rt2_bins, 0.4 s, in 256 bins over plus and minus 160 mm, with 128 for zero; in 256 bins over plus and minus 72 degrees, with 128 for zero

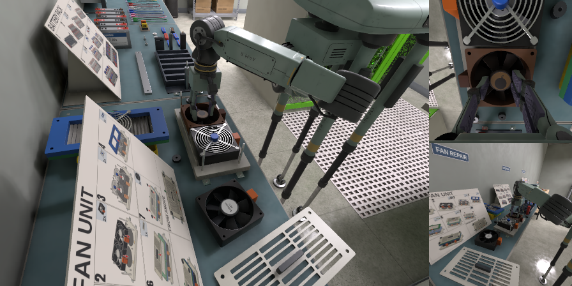R 577 56 66, 0 0 -100, 100 0 0, 45. Base. Camera 769 623 513, -29 -65 -70, -94 31 9

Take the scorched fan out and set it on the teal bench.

0 128 128 146 128 129 128 181 128 128 128
